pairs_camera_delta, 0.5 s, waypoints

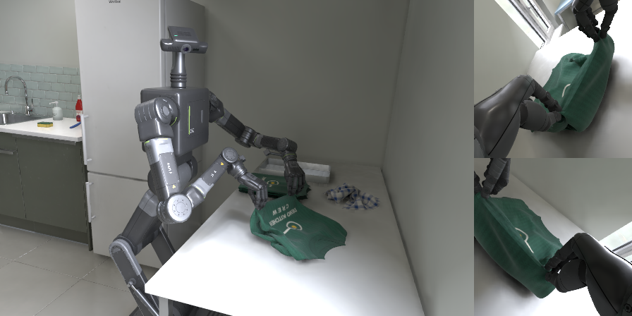R 90 183 1337, 13 97 19, 91 -5 -40, 0, tips 12 35 124, 21 49 125, 3 51 128, -13 47 121, -28 49 109. L 232 149 1483, -1 100 7, -17 -7 98, 0, tips 14 -38 125, 22 -49 125, 9 -51 125, -13 -47 122, -28 -49 109. Base. Camera 1450, 4 -96 -26

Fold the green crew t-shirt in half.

R: position x=-32 y=+31 z=+38 rotation rx=+0.7 ry=-0.5 rz=+2.0 thumb thumb_x=+9 thumb_y=+41 thumb_z=-22 index index_x=-3 index_y=-24 index_z=-12 middle middle_x=+3 middle_y=-16 middle_z=-9 ring ring_x=+0 ring_y=+0 ring_z=+1 little little_x=+0 little_y=+0 little_z=+0 | L: position x=-32 y=+32 z=+39 rotation rx=+1.8 ry=+0.4 rz=+0.8 thumb thumb_x=+7 thumb_y=-41 thumb_z=-23 index index_x=-4 index_y=+24 index_z=-12 middle middle_x=-3 middle_y=+12 middle_z=-7 ring ring_x=+0 ring_y=+0 ring_z=+0 little little_x=+0 little_y=-1 little_z=+0
